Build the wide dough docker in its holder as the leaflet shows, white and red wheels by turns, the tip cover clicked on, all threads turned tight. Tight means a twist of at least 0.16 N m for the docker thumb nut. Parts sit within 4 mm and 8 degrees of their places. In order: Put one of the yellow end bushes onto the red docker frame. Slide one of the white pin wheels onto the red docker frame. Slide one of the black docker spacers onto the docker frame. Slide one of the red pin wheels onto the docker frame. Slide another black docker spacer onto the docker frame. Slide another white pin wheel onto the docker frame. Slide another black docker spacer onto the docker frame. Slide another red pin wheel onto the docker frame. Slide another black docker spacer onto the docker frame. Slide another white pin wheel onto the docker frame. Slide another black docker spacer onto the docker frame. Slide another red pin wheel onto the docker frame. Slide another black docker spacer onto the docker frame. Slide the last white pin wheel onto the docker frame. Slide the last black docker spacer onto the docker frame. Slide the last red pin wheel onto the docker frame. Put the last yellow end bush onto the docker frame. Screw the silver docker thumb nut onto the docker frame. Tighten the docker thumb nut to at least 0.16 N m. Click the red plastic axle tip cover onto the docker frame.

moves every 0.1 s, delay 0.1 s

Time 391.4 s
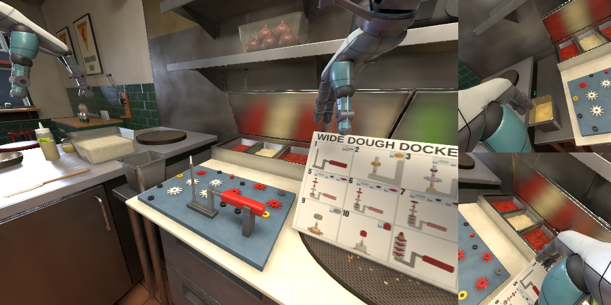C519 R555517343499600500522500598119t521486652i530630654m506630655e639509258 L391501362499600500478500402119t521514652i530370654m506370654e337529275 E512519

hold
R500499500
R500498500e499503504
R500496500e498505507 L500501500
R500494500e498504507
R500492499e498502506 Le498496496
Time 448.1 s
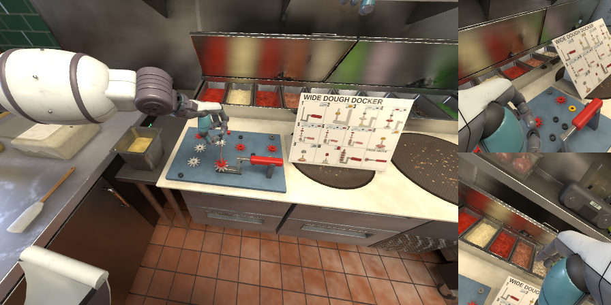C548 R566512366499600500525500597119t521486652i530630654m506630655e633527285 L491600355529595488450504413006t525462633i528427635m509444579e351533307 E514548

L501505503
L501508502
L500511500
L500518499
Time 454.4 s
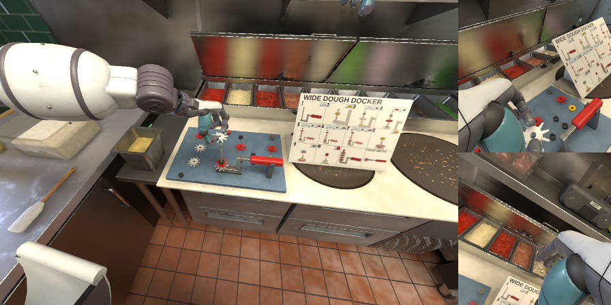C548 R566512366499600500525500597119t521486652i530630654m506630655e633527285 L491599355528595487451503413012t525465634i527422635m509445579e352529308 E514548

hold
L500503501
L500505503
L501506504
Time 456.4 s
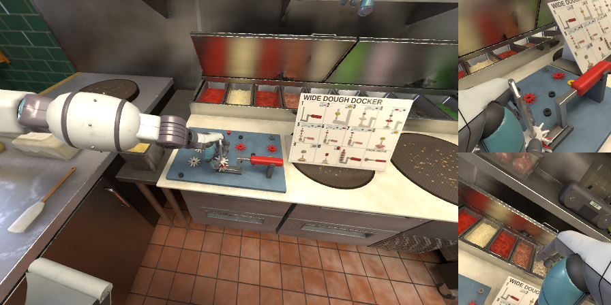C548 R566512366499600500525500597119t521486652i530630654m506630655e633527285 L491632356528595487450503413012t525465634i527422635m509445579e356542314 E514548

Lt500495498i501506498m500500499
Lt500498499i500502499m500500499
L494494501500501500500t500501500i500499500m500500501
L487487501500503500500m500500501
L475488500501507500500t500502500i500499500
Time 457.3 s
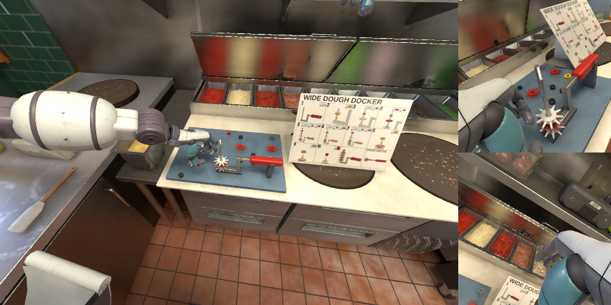C548 R566512366499600500525500597119t521486652i530630654m506630655e633527285 L475630354525596484436504424018t525469633i526416636m509446587e346540302 E514548

L465517493501515500500m500500504
L465520491501516501500m500500503e486514476
L462523490500516501500e487517476
L464523490500513501500
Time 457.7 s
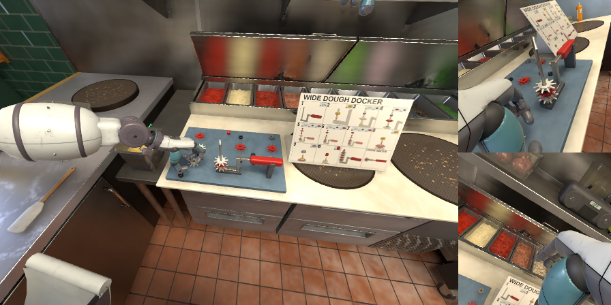C548 R566512366499600500525500597119t521486652i530630654m506630655e633527285 L459638350520596480420504440017t524468633i526416636m509446592e339543291 E514548

L472519493500508500500
L483514495500504500500
L492507499
L499501500
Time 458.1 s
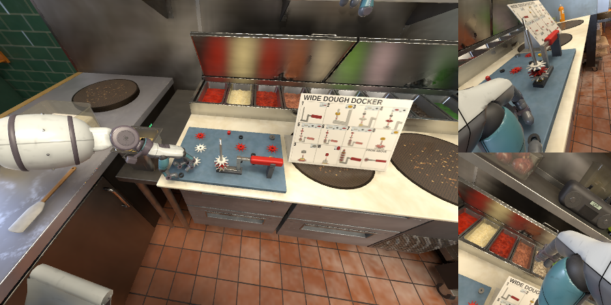C548 R566513366499600500525500597119t521486652i530630654m506630655e633527285 L449646348518596479414505449017t524468633i526416636m509446593e336547284 E514548

hold
hold
hold
L499505500t500498500i500502500
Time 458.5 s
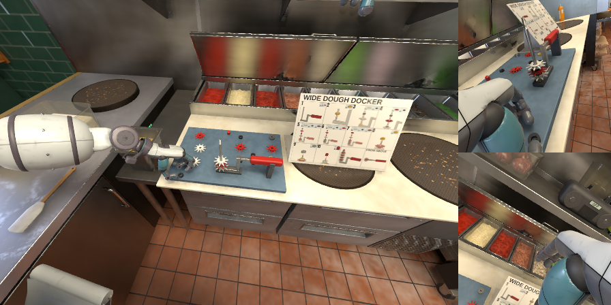C548 R566513366499600500525500597119t521486652i530630654m506630655e633527285 L449646348518596479414505449017t524468633i526416636m509446593e336547284 E514548

L498509499t500495500i500505500
L499507499i500505500
Li501505500
Li501505500
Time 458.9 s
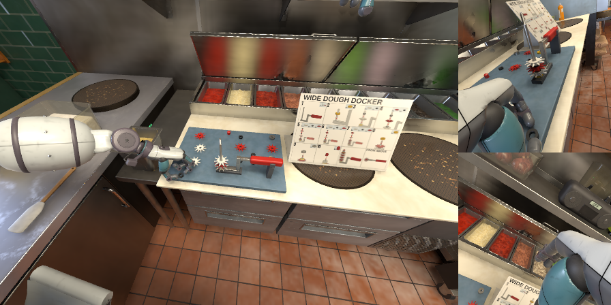C548 R566513366499600500525500597119t521486652i530630654m506630655e633527285 L448648348518596478414504449010t524464634i526421636m509446593e336547285 E514548

Lt500499500i501505500
Lt500498500i500505500
Lt500497500i500505500
Lt500500499i500501499
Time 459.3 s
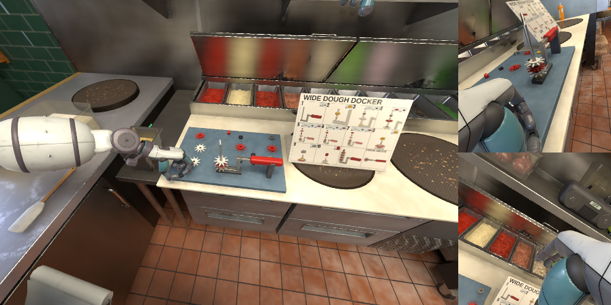C548 R566513366499600500525500597119t521486652i530630654m506630655e633527285 L448648348518596479414504449006t524462634i527426636m509446593e336547285 E514548

Lt500498498i501503497m500500499
Lt500494497i501506496m500500496
L500498500t501493497i501507497
L503488501t501494498i501506498m500500496
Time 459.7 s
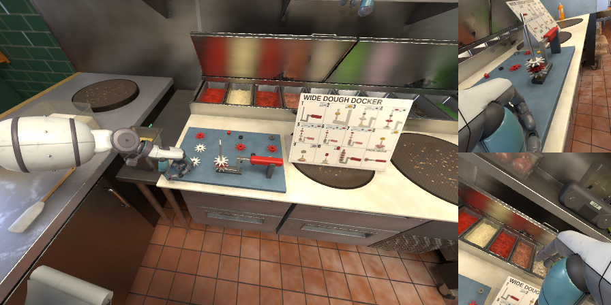C548 R566513366499600500525500597119t521486652i530630654m506630655e633527285 L448648348518596479414504449005t524462633i527427635m509446590e336547285 E514548

L507475502500498500500t500497499i500503499m500500496
L515464503499494500500m500500496
L521458504499490500500m500500496
L523455504499488500500i501503498m500500496
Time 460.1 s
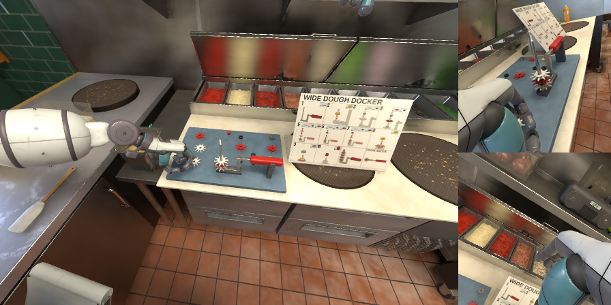C548 R566513366499600500525500597119t521486652i530630654m506630655e633527285 L453637349519596479418504444005t524462633i527427635m509446585e335546283 E514548

L523455505499486499500t501496499i501504498m500500496
L527457505500486499500t501495498i501505498
L531460505500486499500t501494498m500499498e508489516
L536464505499486499500i501506497m500499498
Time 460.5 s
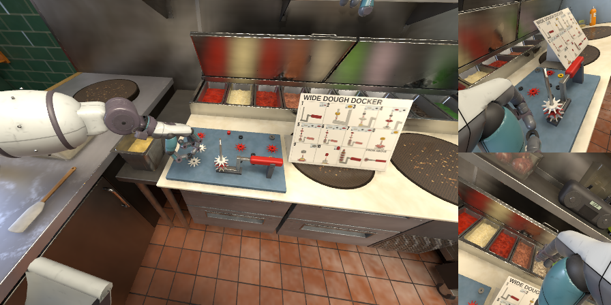C548 R566513366499600500525500597119t521486652i530630654m506630655e633527285 L464618351524596483430504428005t524462633i527427635m509446581e336544284 E514548

L540467506499486499500t500493497m500499498
L542472506499487499500t500491497i501508496m500499499
L542475505500489499500
L536482504500492500500e523487534
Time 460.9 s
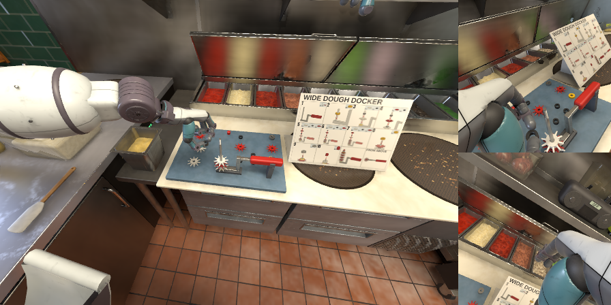C548 R566512366499600500525500597119t521486652i530630654m506630655e633527285 L481604353528595486446504416006t524462633i527427635m509444579e342538296 E514548

L527488503500496500500e519489526
L515494502e511494514
Lt501492497i501507497
Lt501495498i501505498
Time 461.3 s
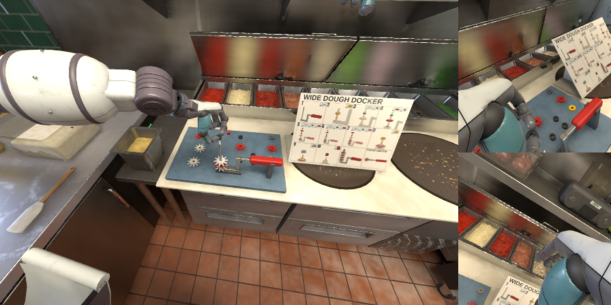C548 R566512366499600500525500597119t521486652i530630654m506630655e633527285 L491600354528595488450504413006t524462634i527427636m509444579e350534307 E514548

Lt501496498
Lm500500501
hold
L501500500m500501501
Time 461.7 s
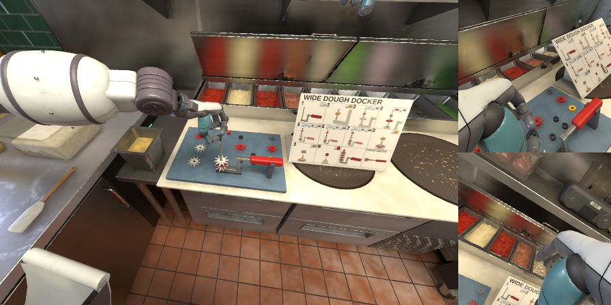C548 R566512366499600500525500597119t521486652i530630654m506630655e633527285 L491600355529595488450504413006t524462634i527427636m509444579e351534307 E514548

L502499500
L502500501
L502502502
L501504502
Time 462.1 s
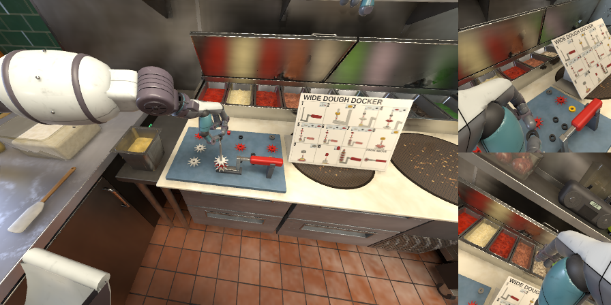C548 R566512366499600500525500597119t521486652i530630654m506630655e633527285 L491600355529595488450504413006t524462634i527427636m509445580e351534308 E514548

L501505503
L501508503
L500511501
L499520499
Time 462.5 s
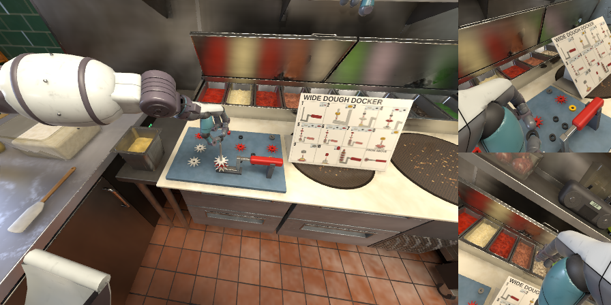C548 R566512366499600500525500597119t521486652i530630654m506630655e633527285 L492603356529595488450504413006t524462634i527427636m509445580e352535309 E514548

L499531499
L500542500e504514506
L501549501e506516508
L501546500t500495498m500500501e505517507
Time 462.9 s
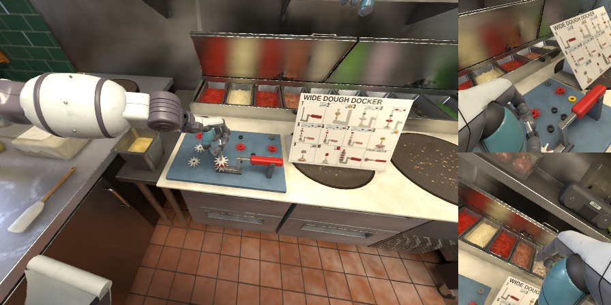C548 R566512366499600500525500597119t521486652i530630654m506630655e633527285 L492617356528595488450504413006t524462634i527427636m509445580e353539310 E514548

L500535500500499500500t501494498m500499500e504515505
L500521500t501493497i501506497m500499499e502510503
L500509499t500495498i500504498e501504501
hold
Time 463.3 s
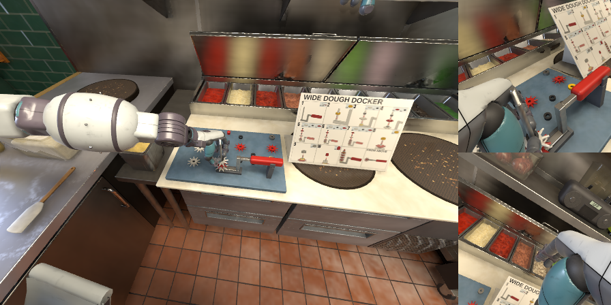C548 R566512366499600500525500597119t521486652i530630654m506630655e633527285 L491630355529595488450504413006t524462634i527427636m509444580e355545312 E514548

L500499500i501504498m500501501
hold
Lt500498499i500502499
L500501500t501500500i499500500m500499499
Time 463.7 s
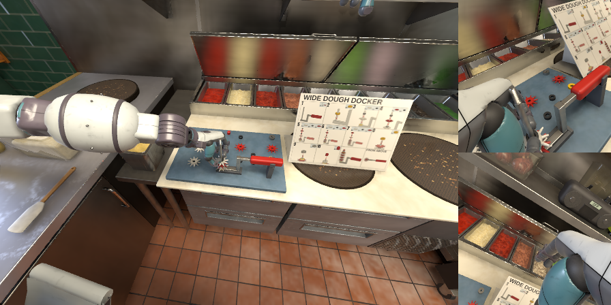C548 R566513366499600500525500597119t521486652i530630654m506630655e633527285 L492630355529595488451504413006t524462634i527427636m509445580e355545313 E514548

L497497505t500501500i500499500
L493488514500501500500
L494484524500504500500t500502500i500498500
L501489532500507500500t500502500i500497500m500501501
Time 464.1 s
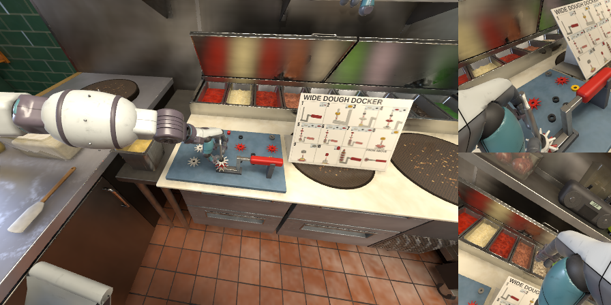C548 R566512366499600500525500597119t521486652i530630654m506630655e633527285 L490627359528595488450504414008t524463634i527426636m509444579e354544312 E514548

L515499536500510500500t500505500i499493500m500501503e523486524
L532506536500513500500t500507501i498490500m500501507e539485538
L546507532501515501500t500508501i498489500m500500507
L552509524501516501500t500504499m500500507
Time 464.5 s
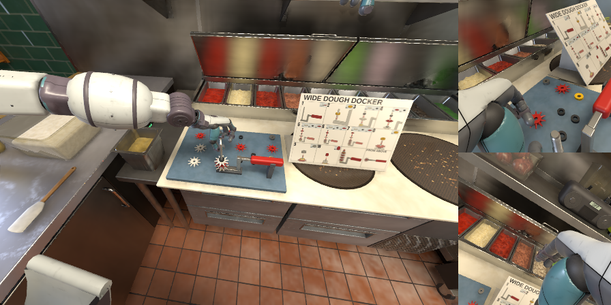C548 R566512366499600500525500597119t521486652i530630654m506630655e633527285 L496626372526595484438504422016t524469634i526419636m509445583e364538321 E514548

L555508518501517501500t501500499i500497499m500500506
L554511513501517500500m500500505e555505534
L554514510501517500500t500499500e553516529
L553518510501516500500e551527525
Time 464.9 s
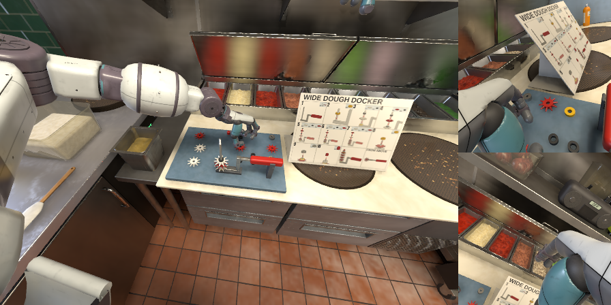C548 R566512366499600500525500597119t521486652i530630654m506630655e633527285 L521631380519596478419503442023t524472633i525413635m509445592e387537338 E514548

L552521510501515500500e551534521
L551525510501514500500e552536517
L546522509501511500500e548530512
L536521506501506500500e538523508
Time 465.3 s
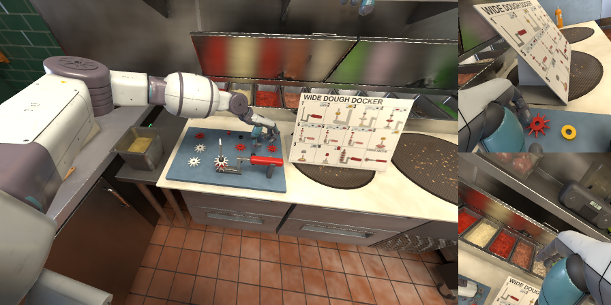C548 R566512366499600500525500597119t521486652i530630654m506630655e633527285 L543640384513596475408502461022t524472633i525412635m509445593e410550346 E514548

L522514503e523514504
L508507501e509505501
Le501500500
hold
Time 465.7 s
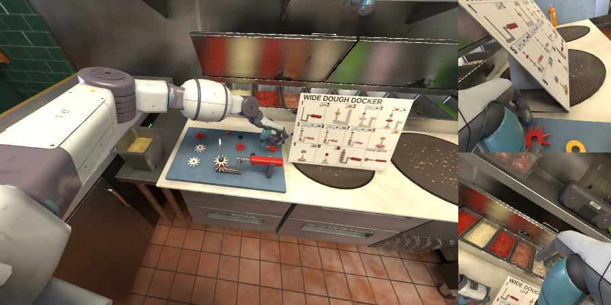C548 R566512366499600500525500597119t521486652i530630654m506630655e633527285 L551645386512596475407502465022t524472633i525412635m509445593e421557349 E514548

hold
hold
hold
L500499500
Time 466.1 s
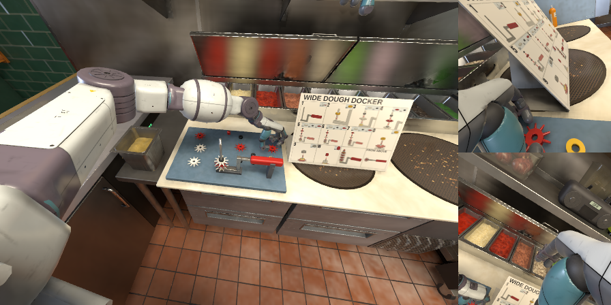C548 R566512366499600500525500597119t521486652i530630654m506630655e633527285 L551645386512596475407503464022t524472633i525412635m509445593e421557349 E514548

hold
L500499501
hold
hold
L501502499t500498500i500501500
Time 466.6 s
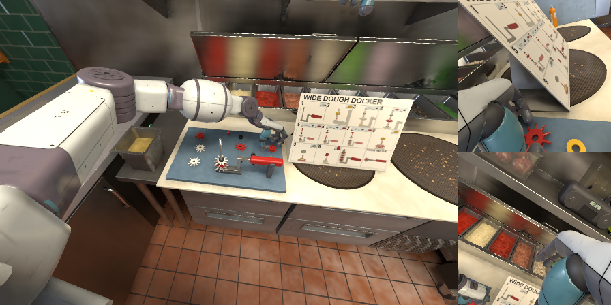C548 R566512366499600500525500597119t521486652i530630654m506630655e633527285 L551645386512596475407503464022t524472633i525412635m509445593e421557349 E514548

L500505498t500495500i500505501
L500506498
L500504500i501505500
L500502501t500498500i501506500
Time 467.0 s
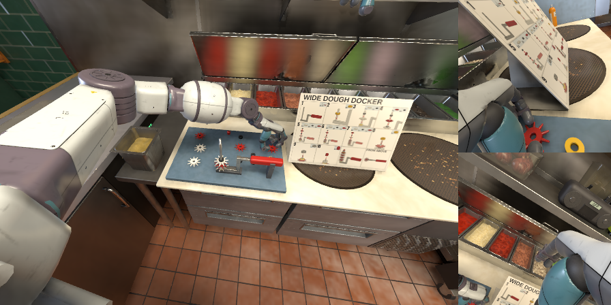C548 R566512366499600500525500597119t521486652i530630654m506630655e633527285 L551647385512596475407503464017t524468634i525416636m509445593e421558349 E514548

L500501500i501506500
Lt500503500i501505500
Lt500500499i500502499
Lt500497498i500504497m500501498
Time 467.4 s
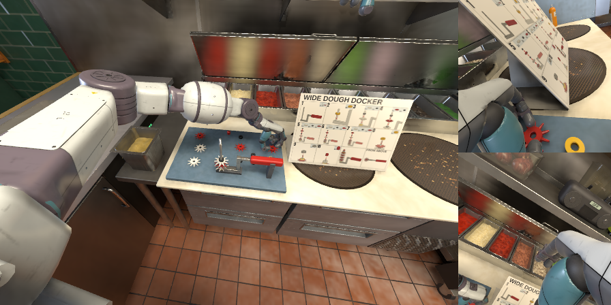C548 R566512366499600500525500597119t521486652i530630654m506630655e633527285 L551647385512596475407503464013t524467634i526422636m509445593e421558349 E514548

Lt501493498i501506497m500501496
Li501507497
L499498500t500493498i501509497m500500496
L494488497m500500496
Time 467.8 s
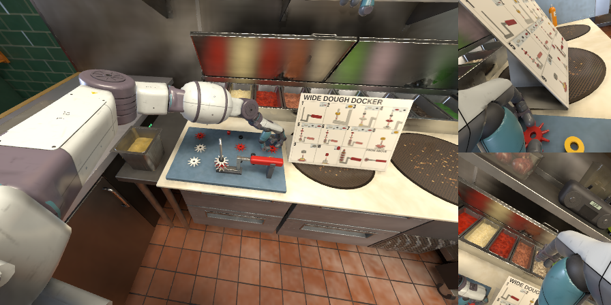C548 R566512366499600500525500597119t521486652i530630654m506630655e633527285 L551647385512596475407503464012t524466633i526421636m509446589e421558349 E514548

L487474492500498500500m500500496e481476498
L477462487499493500500t501493497m500500496e469461495
L469457483499489500500e461452491
L464458480499487499500m500500496e458450487
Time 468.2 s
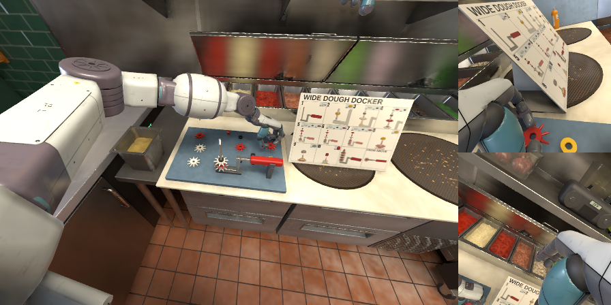C548 R566512366499600500525500597119t521486652i530630654m506630655e633527285 L546637382513596476408503460012t524466634i526422636m509446584e413549348 E514548

L462459480499486499500
L461460481499485500500
L461461481498484501500m500499498
L460462481498484501500
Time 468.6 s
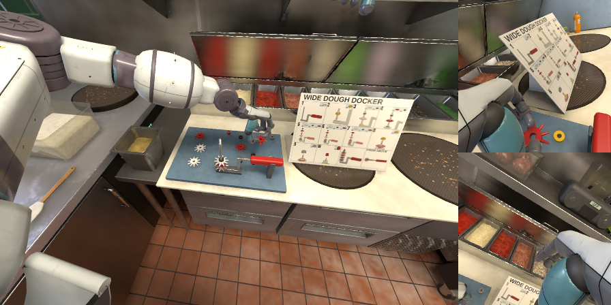C548 R566512366499600500525500597119t521486652i530630654m506630655e633527285 L530620374520596479419504441012t524466634i526422636m509446580e395528341 E514548

L459463481499485500500
L459463480499485500500e455489467
L458467479498485501500e455492465
L455477476499486501500e455500462
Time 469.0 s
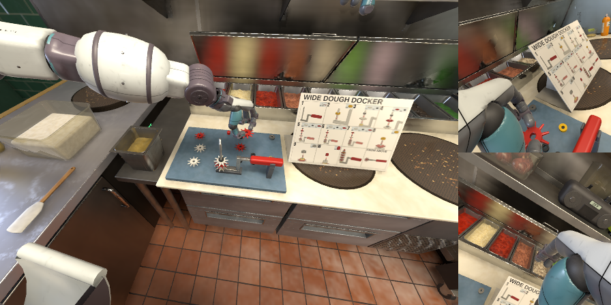C548 R566512366499600500525500597119t521486652i530630654m506630655e633527285 L513604366526595483435504424012t524466634i526422636m509445579e375521328 E514548

L453490474499488501500e454510460
L459500478499492501500e463512465
L468506483499496501500e474513473
L483504492e485504484
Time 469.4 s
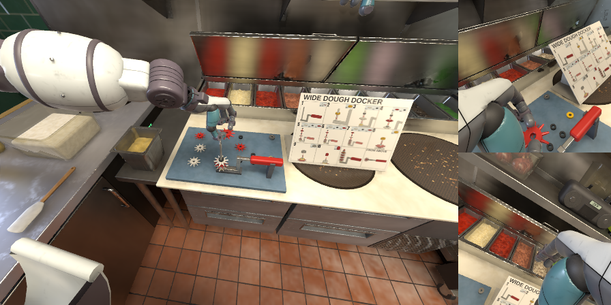C548 R566513366499600500525500597119t521486652i530630654m506630655e633527285 L495598357529595487449503414012t524466634i526422636m509445579e356524312 E514548

Le496502496
L501501501
hold
hold
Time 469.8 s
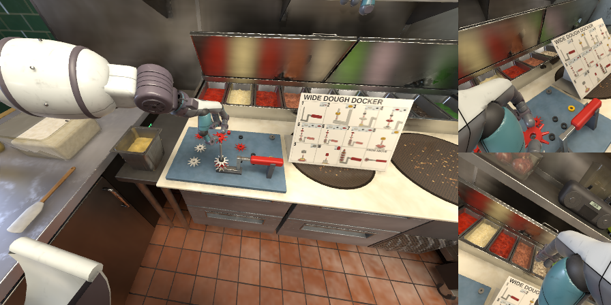C548 R566512366499600500525500597119t521486652i530630654m506630655e633527285 L491599354528595487450503413012t524466634i526422636m509445579e352526308 E514548

hold
L498501499
L498501499
hold
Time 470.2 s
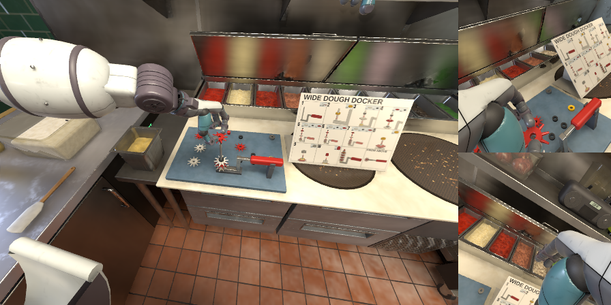C548 R566512366499600500525500597119t521486652i530630654m506630655e633527285 L490599354528595487450503413012t524466634i526422636m509445579e352526308 E514548

hold
hold
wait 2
L501500501
L502501502
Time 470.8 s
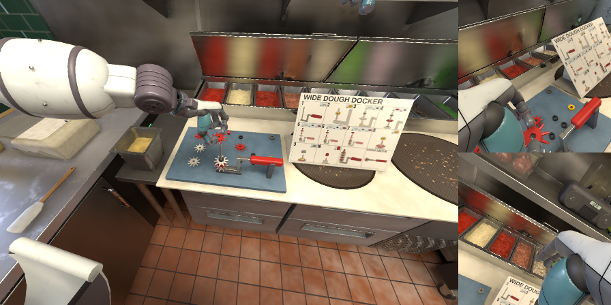C548 R566512366499600500525500597119t521486652i530630654m506630655e633527285 L490599354528595487450503413012t524466634i526422636m509445579e352526307 E514548

L502503502
L501504503
L501506503
L500509502
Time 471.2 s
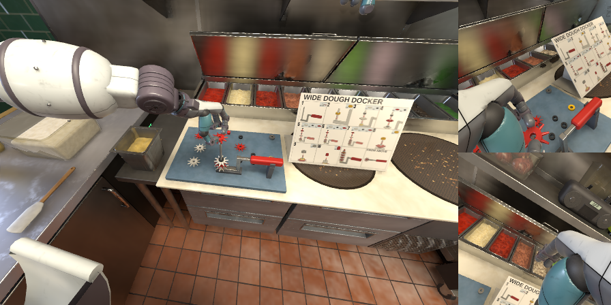C548 R566512366499600500525500597119t521486652i530630654m506630655e633527285 L491600355528595487450502413012t524466634i526422636m509445579e353526308 E514548

L500514500
L500524499
L500535499e505511507
L500543500e504514508
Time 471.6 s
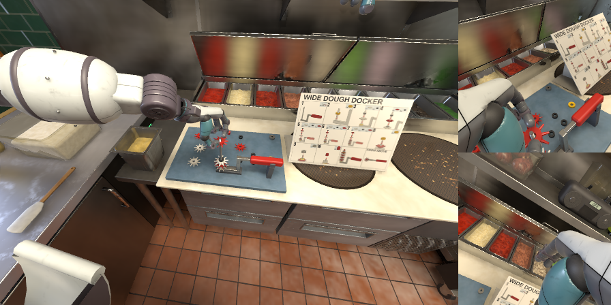C548 R566512366499600500525500597119t521486652i530630654m506630655e633527285 L491606355528595487450502413012t524466634i526422636m509445579e354528310 E514548

L500545501e506518509
L499539500e504518507
L499526500e502512504
L500513500
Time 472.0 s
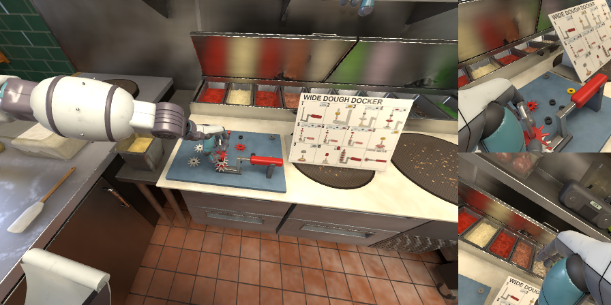C548 R566513366499600500525500597119t521486652i530630654m506630655e633527285 L491623355528595486450502414012t524466634i526422636m509445579e356535314 E514548

hold
hold
hold
hold
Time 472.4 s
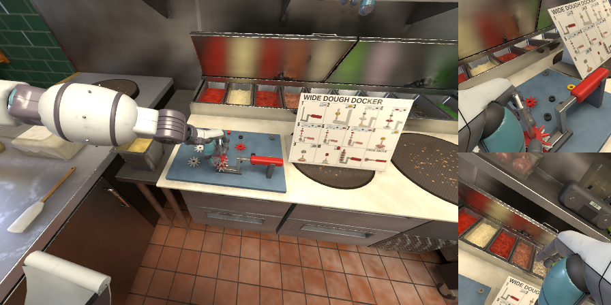C548 R566512366499600500525500597119t521486652i530630654m506630655e633527285 L491627355528595487450502414012t525466634i526422636m509445579e357537314 E514548

Lt499493496i501507497m500499500
hold
hold
L501500501
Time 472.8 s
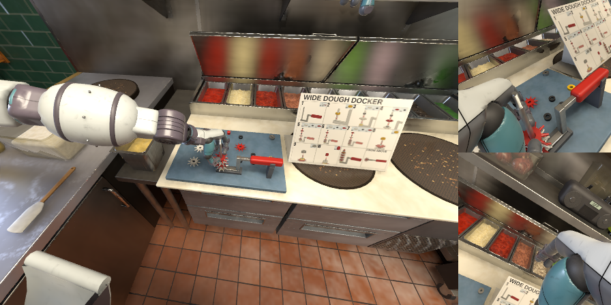C548 R566512366499600500525500597119t521486652i530630654m506630655e633527285 L491627355528595487450502414012t524465634i526422636m509444579e357537314 E514548

hold
L500500500
hold
L500500500t500497498i501504498
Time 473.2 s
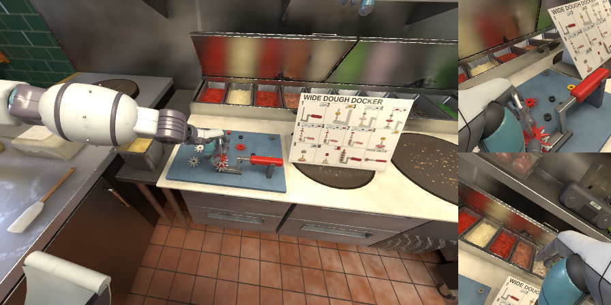C548 R566512366499600500525500597119t521486652i530630654m506630655e633527285 L491627355528595487450502414012t524465633i526421637m509444579e357537314 E514548

L500501500t500501500i500501500
L498497504i500499500
L494490509500501500500
L493488519500502500500t500501500i500498500
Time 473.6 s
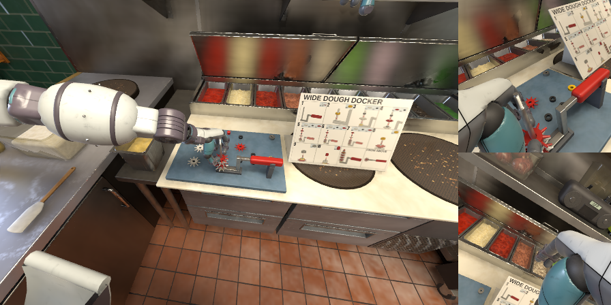C548 R566512366499600500525500597119t521486652i530630654m506630655e633527285 L491626356528595487450503414013t524466634i526421637m509444579e357537314 E514548

L496495529500504500500t500502500i499497500m500501502
L505503538500507500500t500504500i499494499m500501507e514496515
L515510544501510500500t500502500i499496499m500502509
L523514547501511500500t501500500i500498499m500501509e536499533
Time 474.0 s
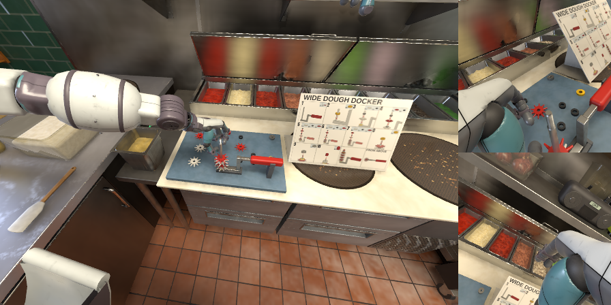C548 R566512366499600500525500597119t521486652i530630654m506630655e633527285 L491625370527595485443503418018t524469633i525416636m509445584e359534317 E514548

L527516546502512500500m500500507e538505533
L528518543502512500500t500499500
L527521541502511500500
L527523541502511500500
